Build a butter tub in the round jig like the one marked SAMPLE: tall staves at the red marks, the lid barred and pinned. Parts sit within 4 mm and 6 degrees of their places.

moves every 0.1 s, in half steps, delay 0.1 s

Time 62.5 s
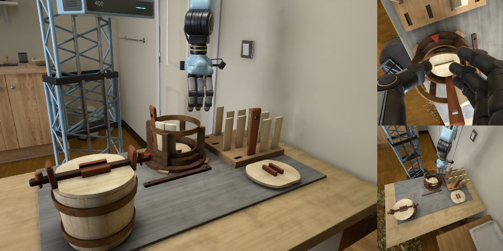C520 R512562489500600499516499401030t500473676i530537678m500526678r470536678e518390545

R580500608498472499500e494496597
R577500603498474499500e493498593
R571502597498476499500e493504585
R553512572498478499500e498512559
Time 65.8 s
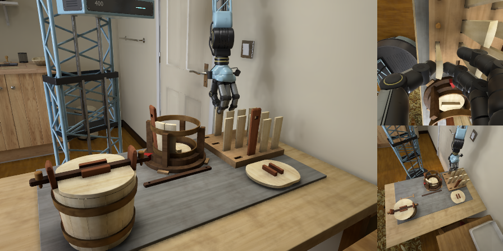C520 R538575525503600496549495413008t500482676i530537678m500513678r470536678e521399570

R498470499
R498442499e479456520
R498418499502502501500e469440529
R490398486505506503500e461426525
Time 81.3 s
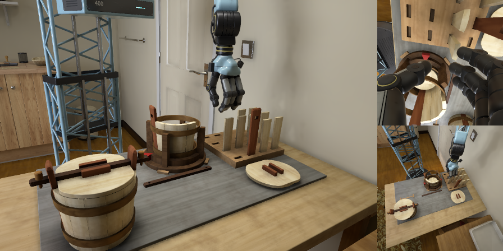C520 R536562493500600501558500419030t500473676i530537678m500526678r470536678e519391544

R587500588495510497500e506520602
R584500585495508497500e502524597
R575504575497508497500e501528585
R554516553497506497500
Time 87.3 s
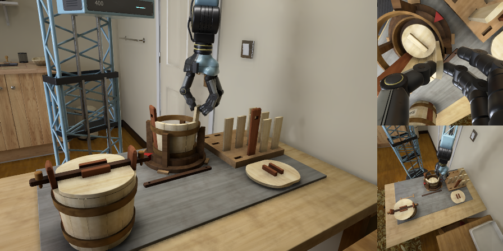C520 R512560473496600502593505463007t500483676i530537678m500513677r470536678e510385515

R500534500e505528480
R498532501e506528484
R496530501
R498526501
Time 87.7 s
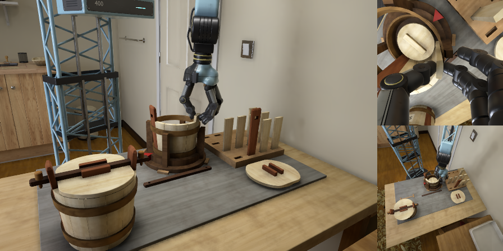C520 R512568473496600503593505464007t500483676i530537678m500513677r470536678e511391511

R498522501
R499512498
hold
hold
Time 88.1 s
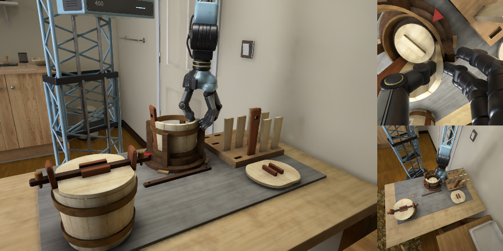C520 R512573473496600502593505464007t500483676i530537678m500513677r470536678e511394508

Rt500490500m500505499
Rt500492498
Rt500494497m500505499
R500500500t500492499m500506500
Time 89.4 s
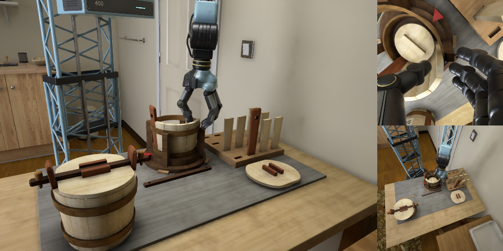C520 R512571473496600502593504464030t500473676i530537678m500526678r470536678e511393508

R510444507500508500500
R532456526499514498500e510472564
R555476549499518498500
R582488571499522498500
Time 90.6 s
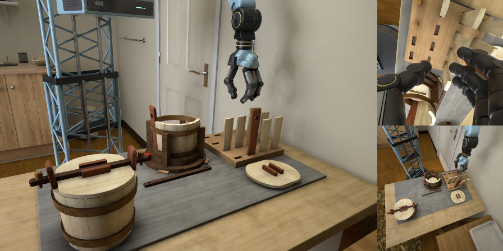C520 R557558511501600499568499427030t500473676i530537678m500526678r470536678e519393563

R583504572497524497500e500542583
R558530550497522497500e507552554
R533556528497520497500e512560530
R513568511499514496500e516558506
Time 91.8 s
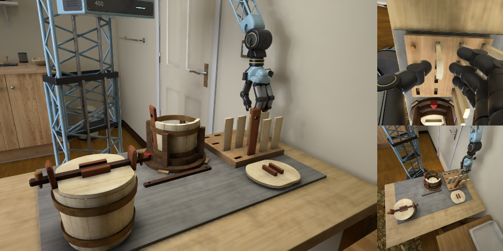C520 R574575525502600496549495413030t500473676i530537678m500526678r470536678e524415581

Rt500510500m500493500
Rt500509500m500493500
Rm500492499
Rm500492498
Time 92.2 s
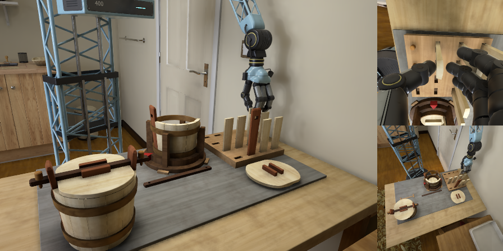C520 R574575525503600496549495413015t500481676i530537678m500520678r470536678e524415581

Rm500491498
Rm500491498
Rt500502500m500492498
Rt500503500m500491497
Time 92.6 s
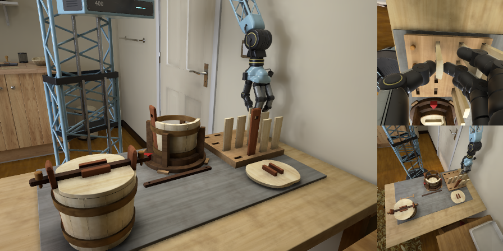C520 R574575525503600496549495413009t500482676i530537678m500513677r470536678e524415581

Rt500505500m500490496
Rt500507499m500489495
Rt500509498
Rt500510497
R500498500
R500486500
R498470499500498500500
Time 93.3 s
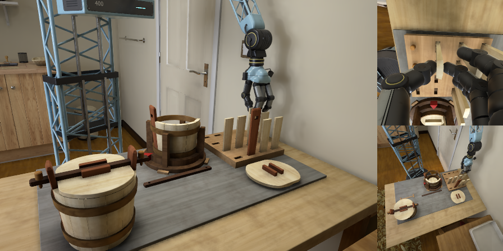C520 R574575525502600496549495413007t500483677i530537678m500513678r470536678e524415581

R495444497502490499500e488456503
R490424493502482501500e483436499
R467416478502470501500e479416477
R439424461503458503500
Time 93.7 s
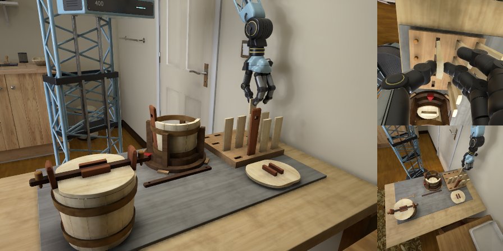C520 R573565524503600497555496417007t500483677i530537678m500514678r470536678e521406581

R416438445503454503500
R403450436502456506500
R396458433502458506500e477430423
R397462437502456506500e472436423
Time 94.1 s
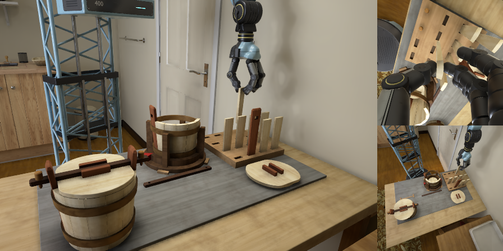C520 R555550513502600499580498440007t500483677i530537678m500514678r470536678e516387568

R399462435502456506500e470438421
R396462433502458506500e466442422
R396460433502458506500e462444423
R397462437502458506500e459448428
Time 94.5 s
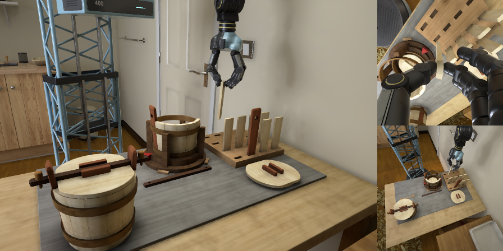C520 R534542500500600500595501468007t500483677i530537678m500514678r470536678e509373551

R400462439502458506500
R404466440500460506500
R419470448500466506500
R440480463499476504500
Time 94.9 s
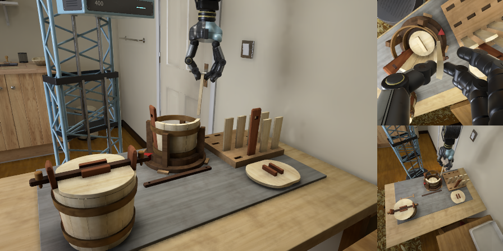C520 R514534487497600500600503498007t500483677i530537678m500514678r470536678e499361535

R469502479499486504500
R493528491e515524486
R510558497501498502500e533546476
R516578500500500500500e540562464
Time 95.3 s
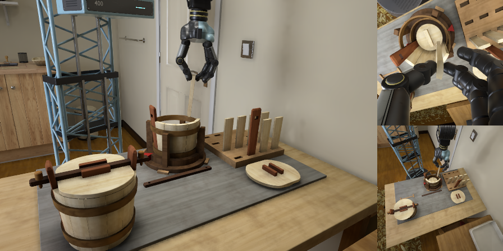C520 R508537484495600500600505507007t500483677i530537678m500514678r470536678e497360528

R517588501
R516584500
R513564501
R508540500
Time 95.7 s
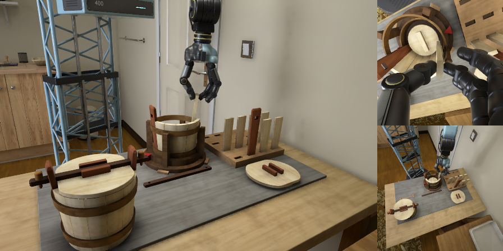C520 R512554484494600500600506507007t500483677i530537678m500514678r470536678e505374520

R504516501
R500504500
hold
hold
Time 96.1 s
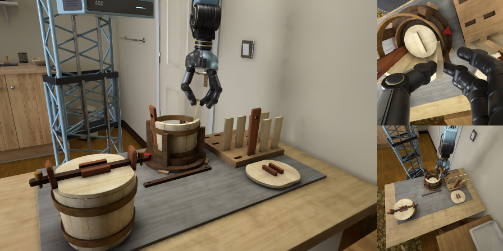C520 R513558484495600500600505507007t500483677i530537678m500514678r470536678e507378517

R501508496
R504518493502498501500
R506528490
R506534492502498501500
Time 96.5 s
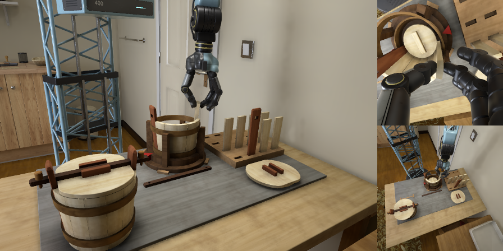C520 R513560483494600501600506507007t500483677i530537678m500514678r470536678e507380516

R501536496
R497534497e510530483
R497534497e507528481
R498532499
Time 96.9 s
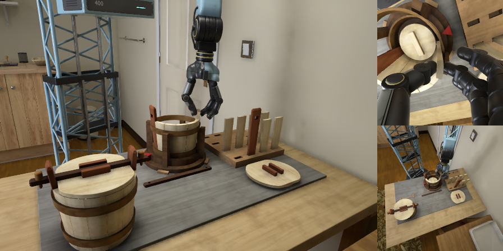C520 R513568482494600501599506508007t500483677i530537678m500514678r470536678e510386513

R498528501
R500520500
R499510498
hold
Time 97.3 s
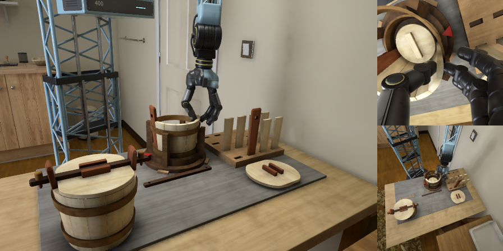C520 R513573482494600501599506508007t500483677i530537678m500513677r470536678e511391509

R498502501
hold
Rt500491499m500505499
Rt500494498
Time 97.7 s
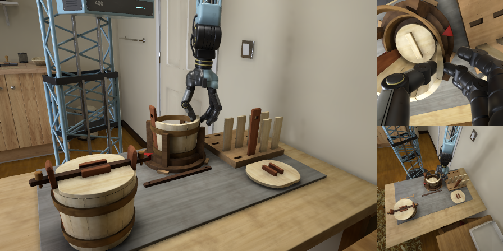C520 R513573482494600501599506508007t500483677i530537678m500514677r470536678e511392509

Rt500494498m500505499
Rt500491499m500506500
Rt500493500m500508501
Rt500496501m500508502
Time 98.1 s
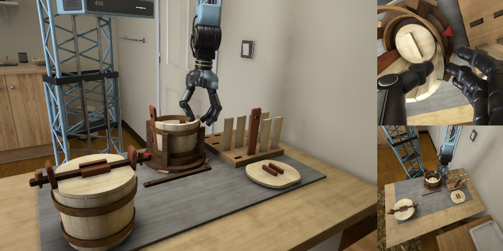C520 R513573482494600501599506508022t500475675i530537678m500520676r470536678e511392508

hold
hold
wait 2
R502488499
R502472499
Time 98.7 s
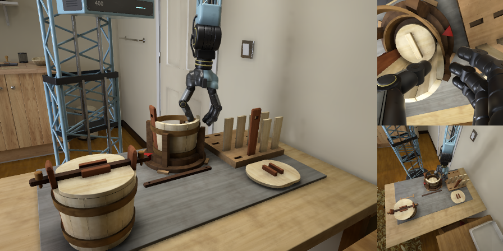C520 R513573482494600501599506508031t500473676i530537678m500526678r470536678e511392508

R502448499499508498500
R504430499499518498500
R512416499499534498500e488438561
R527416499499548496500e494446576
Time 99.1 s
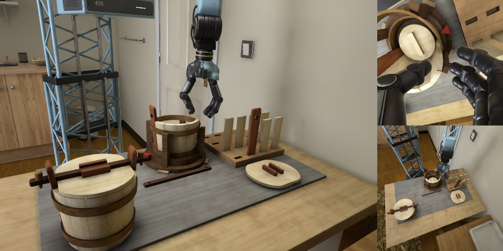C520 R514564482495600501600505502031t500473676i530537678m500526678r470536678e508383513

R555436497499554496500e508474581
R584464495499556496500e525508582
R608488493499556496500e539536580
R620500491498554494500e544552575
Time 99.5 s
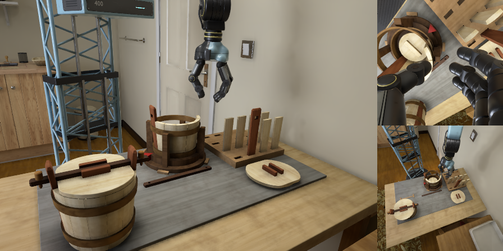C520 R524550481499600502594502466031t500473676i530537678m500526678r470536678e509377528

R622504491496554495500
R620504491495552495500
R612506492495550495500
R596508494496544495500
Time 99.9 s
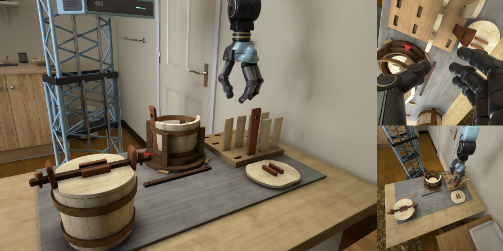C520 R549550479501600500574499432031t500473676i530537678m500526678r470536678e518389543

R565518494496536495500
R534530497497528497500e517546518
R512544499497518497500e514542506
R504548499e512536497
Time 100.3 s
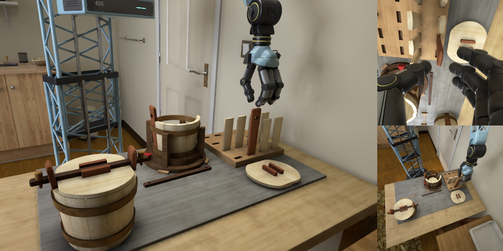C520 R564554478502600497553496415031t500473676i530537678m500526678r470536678e523401550

R499542498499502498500
R498532499
R498518501
hold
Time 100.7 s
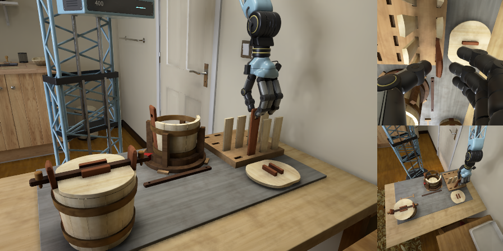C520 R565562478502600496549496413031t500473676i530537678m500526678r470536678e525408549

hold
hold
Rt500510500m500493500
hold
Rt500509500m500493500
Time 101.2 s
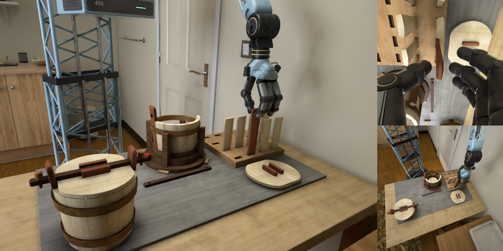C520 R565564478503600496550495413029t500474676i530537678m500526678r470536678e525408548

Rt500505500m500492499
Rm500492498
Rm500492498
Rm500492498
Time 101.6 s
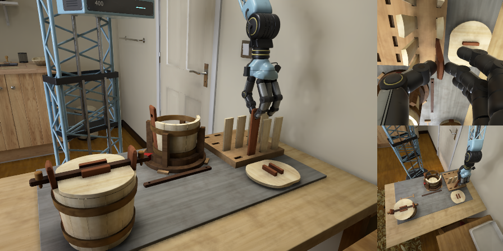C520 R565564478503600496550495413011t500483676i530537678m500516678r470536678e525408548

Rt500502499m500492498
Rt500503499m500492498
Rt500504498m500491497
Rt500506498m500490496
Rt500507498m500489495
R499498498t500509497
R499486498
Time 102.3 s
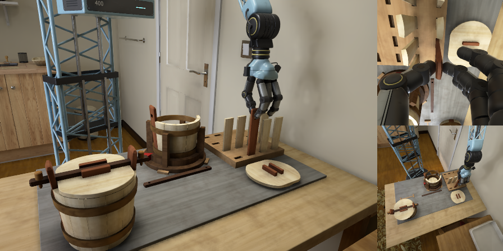C520 R565564478503600496550495413007t500482676i530537678m500512677r470536678e525408548

R499468498500498500500
R498440501500488500500
R498412501500476500500e477432508
R498388499502460501500e469418509
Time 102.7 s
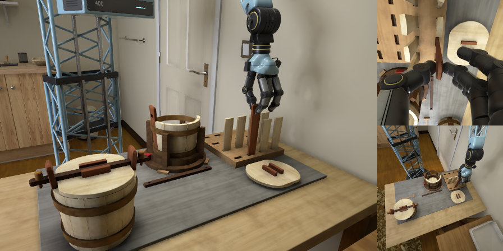C520 R565557478503600496552495415007t500483676i530537678m500513677r470536678e524403549

R492378500503448503500
R478376504504438505500
R457384508502432506500
R427404512502428506500e440398494
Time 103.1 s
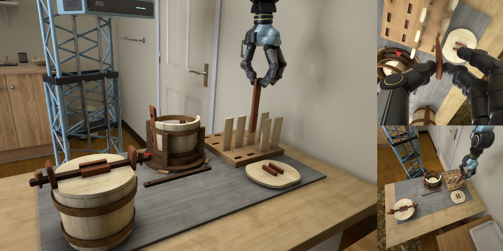C520 R563533479503600498578497438007t500483676i530537678m500513677r470536678e515383549

R403426519502428508500
R386456524502434508500
R378478524502438508500
R372492523500442506500e442436479
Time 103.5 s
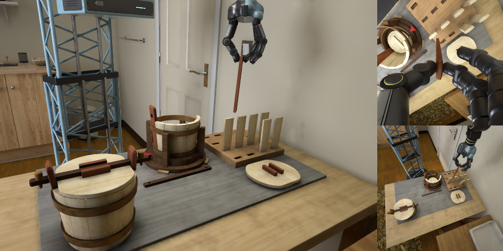C520 R545517482501600500599499483007t500483676i530537678m500513677r470536678e502362547

R374494525500444506500e443442481
R378496526500448506500e444448478
R388498523500452506500e448456477
R413506516500460506500
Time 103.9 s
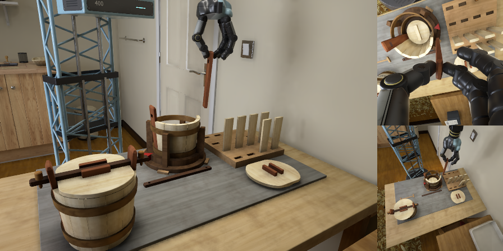C520 R519516487498600499597502524007t500483676i530537678m500513677r470536678e489349541

R441516512499468504500
R474534509501478504500
R495550505501486502500
R509572504501492502500
